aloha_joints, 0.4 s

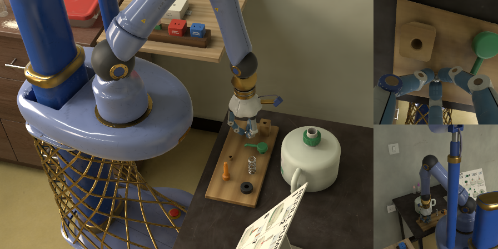R joints -53 38 -19 131 47 16 86, 334 196 40, 2 0 -100, -5 -100 0, 8, tips 0 -11 146, 10 6 146, -11 6 146. Torso joints 502. Base. Camera 932 -885 1328, -42 56 -71, 85 53 -9
[-0.925, 0.671, -0.332, 2.293, 0.812, 0.273, 1.493, 0.05, 0.000, -0.011, 0.146, 0.010, 0.006, 0.146, -0.011, 0.006, 0.146, 0.502, 0.000, 0.000, 0.000]

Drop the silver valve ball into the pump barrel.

[-0.630, 0.434, -0.076, 2.432, 0.897, 0.041, 1.294, 0.00, 0.000, -0.003, 0.142, 0.000, 0.001, 0.140, -0.001, 0.000, 0.140, 0.502, 0.000, 0.000, 0.000]
